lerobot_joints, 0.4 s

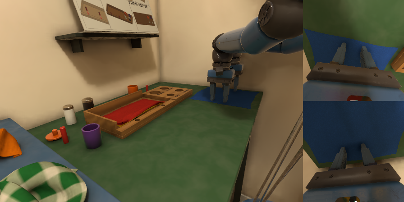R joints 26 -9 102 0 -93 64, 352 -347 16, 0 0 -100, 100 1 0, 43. L joints -54 19 68 0 -87 -35, 353 -162 16, 0 0 -100, 100 1 0, 42. Torso joints 741. Base. Camera 170 531 249, 59 -74 -33, -79 -61 -6
{"right_j1.pos": 25.8, "right_j2.pos": -8.6, "right_j3.pos": 101.5, "right_j4.pos": 0.1, "right_j5.pos": -92.6, "right_j6.pos": 63.7, "right_grip.pos": 46, "left_j1.pos": -54.2, "left_j2.pos": 18.7, "left_j3.pos": 68.2, "left_j4.pos": 0.0, "left_j5.pos": -87.1, "left_j6.pos": -35.5, "left_grip.pos": 45, "t1.pos": 740.9, "forward.pos": 0.0, "left.pos": 0.0, "turn_left.pos": 0.0}

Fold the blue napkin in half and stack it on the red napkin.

{"right_j1.pos": 25.9, "right_j2.pos": -8.4, "right_j3.pos": 100.3, "right_j4.pos": 0.1, "right_j5.pos": -91.7, "right_j6.pos": 63.6, "right_grip.pos": 45, "left_j1.pos": -54.1, "left_j2.pos": 19.1, "left_j3.pos": 66.5, "left_j4.pos": 0.1, "left_j5.pos": -85.8, "left_j6.pos": -35.6, "left_grip.pos": 45, "t1.pos": 740.5, "forward.pos": 0.0, "left.pos": 0.0, "turn_left.pos": 0.0}
